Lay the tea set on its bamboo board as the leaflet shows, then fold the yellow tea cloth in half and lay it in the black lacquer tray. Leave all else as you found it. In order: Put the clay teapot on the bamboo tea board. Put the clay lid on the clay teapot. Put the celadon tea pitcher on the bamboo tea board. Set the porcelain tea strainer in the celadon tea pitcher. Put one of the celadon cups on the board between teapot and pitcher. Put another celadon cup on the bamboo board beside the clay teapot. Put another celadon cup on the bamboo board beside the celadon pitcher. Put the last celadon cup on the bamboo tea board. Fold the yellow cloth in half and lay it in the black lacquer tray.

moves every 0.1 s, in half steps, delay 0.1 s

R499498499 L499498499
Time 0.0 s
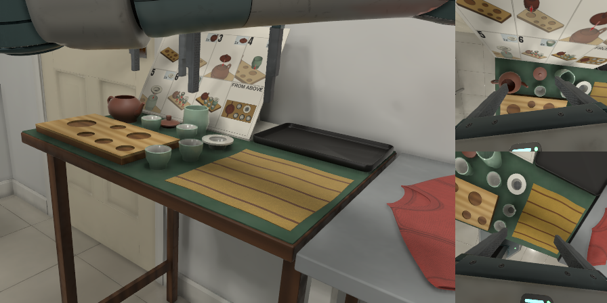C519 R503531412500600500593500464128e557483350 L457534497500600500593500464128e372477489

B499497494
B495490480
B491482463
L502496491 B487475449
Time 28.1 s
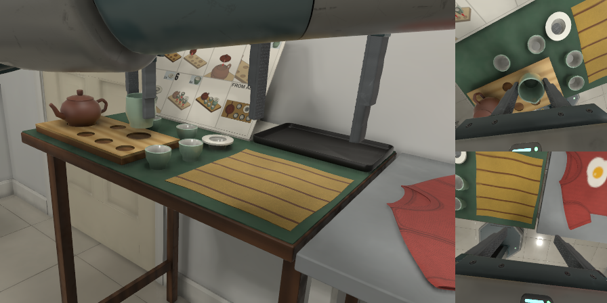C519 R527531366500600500581500442128e563483292 L455551451500600501565500424065e379484489

L494508497
L496502499
hold
hold
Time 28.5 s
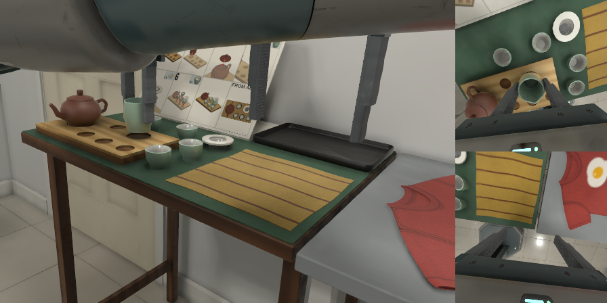C519 R527531366500600500581500442128e563483292 L454554450500600500571500430065e379485489

L497508500
L497518500
L497524500
L497520500500500497500
L497514500
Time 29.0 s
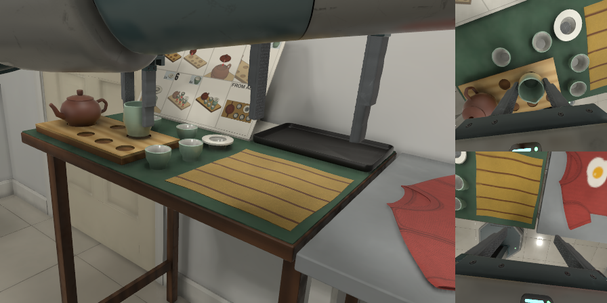C519 R527531366500600500581500442128e563483292 L454557450500600500571500430065e379487490

L497508500
hold
hold
L499500499500500500513
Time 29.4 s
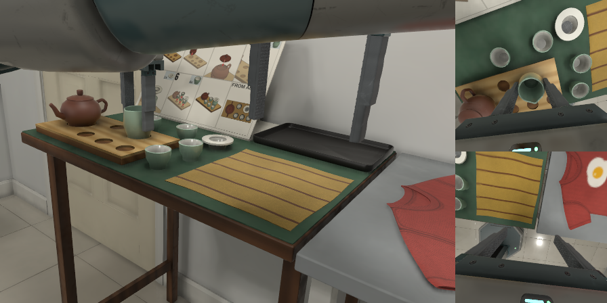C519 R527531366500600500581500442128e563483292 L454558450501600500571500430065e378488490

hold
hold
hold
L497496500
L497478500
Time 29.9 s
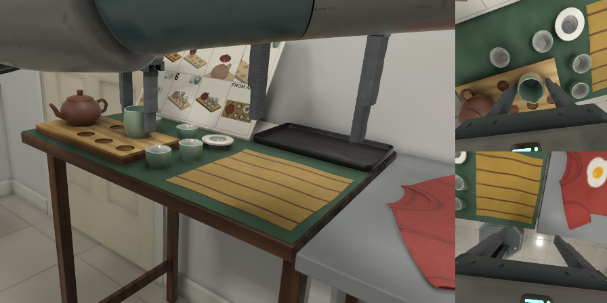C519 R527531366500600500581500442128e563483292 L454558450501600500571500430078e379488490

L497454500
L503416500
L514394499500504500500
L552408501500516500500
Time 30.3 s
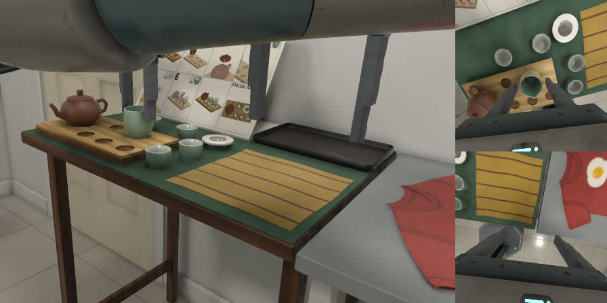C519 R527531366500600500581500442128e563483292 L455547451501600500571500430078e379481489

L594446506500528500511
L627490508501536501500e614498471
L641520510501540501500e625514465
L642538512501542499500e625524459
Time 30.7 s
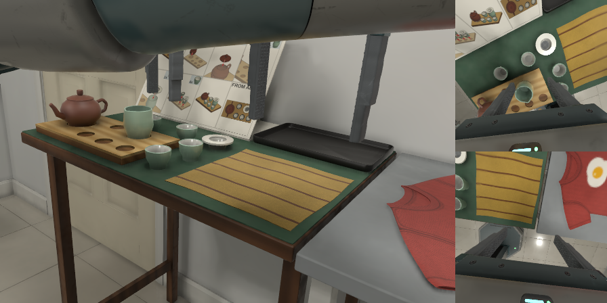C519 R527531366500600500581500442128e563483292 L471541451500600500559500419089e390478486

L638550511501540499500
L615562509501534499500
L588570506503526497500
L551566506503516497500
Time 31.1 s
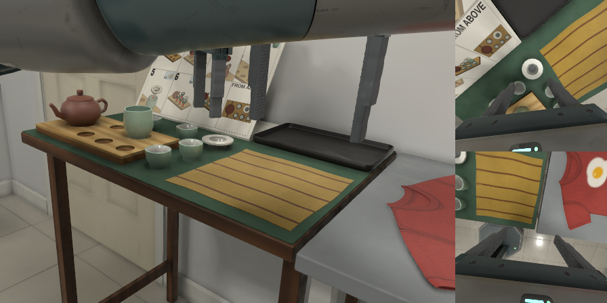C519 R527531366500600500581500442128e563483292 L493549453499600499540500408089e410483479

L524550503
L507530504
L500514500
hold
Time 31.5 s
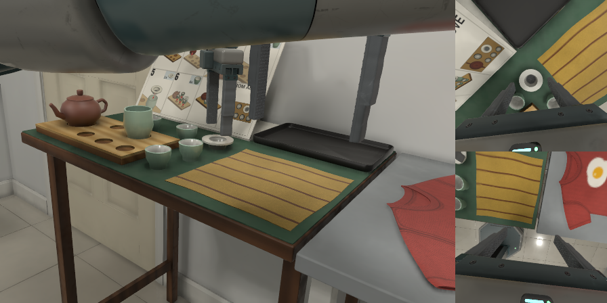C519 R527531366500600500581500442128e563483292 L498558454500600500535500406089e416489476

hold
hold
L497516500500510500500
L497532500499518499500
L497542500500518500500
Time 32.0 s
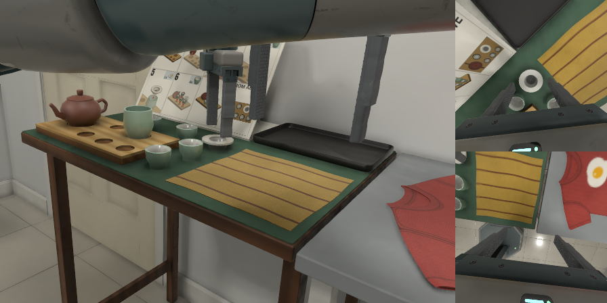C519 R527531366500600500581500442128e563483292 L498559454500600501534500406089e416490476

L497538500500510500500
L499528499
L499514499500500500478
hold
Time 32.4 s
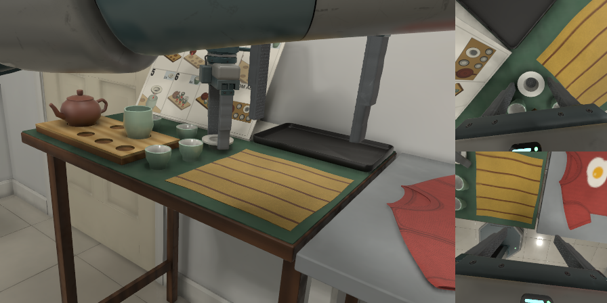C519 R527531366500600500581500442128e563483292 L498565454500600500527500404089e416494477

L497500500
hold
hold
hold
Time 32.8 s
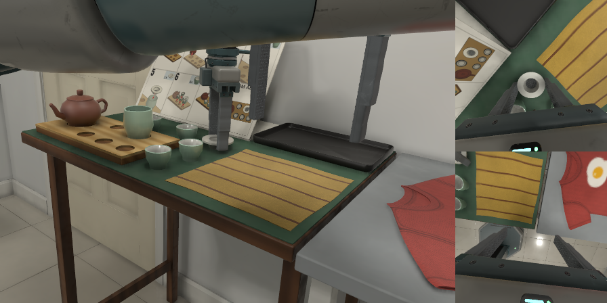C519 R527531366500600500581500442128e563483292 L498566454500600500527500404071e416495476

L497496500
L497478500500500500494
L497454500e499470499
L499416499e500450497
L493386499e498432496
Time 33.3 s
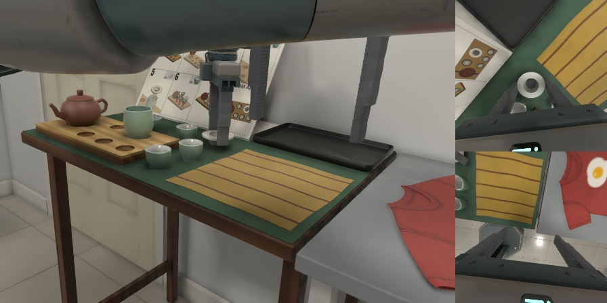C519 R527531366500600500581500442128e563483292 L498562454500600500527500404071e416493476

L470374495e480428504
L439382494
L400418492
L372456490
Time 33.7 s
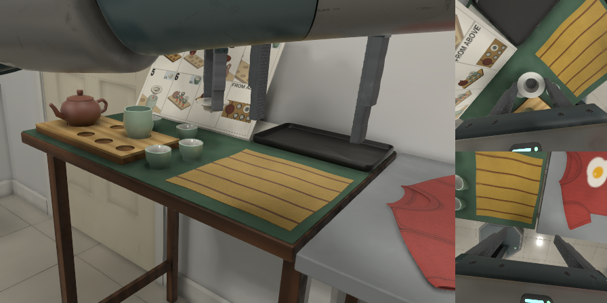C519 R527531366500600500581500442128e563483292 L493542453501600501527501404071e412481477

L352488489
L348500487e379500542
L359506487
L377510487
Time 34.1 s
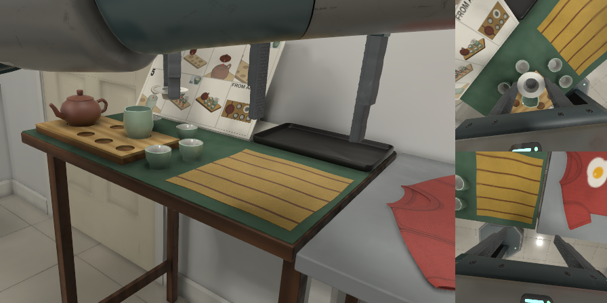C519 R527531366500600500581500442128e563483292 L469539452501600501527501404071e394478485

L412516491
L446518495
L473516497
L487510499
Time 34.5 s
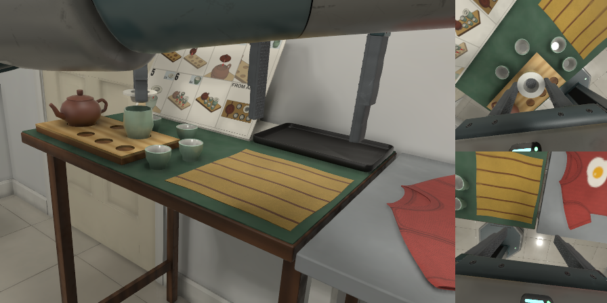C519 R527531366500600500581500442128e563483292 L455542450500600500527500404071e380479489

L493504499
hold
hold
hold
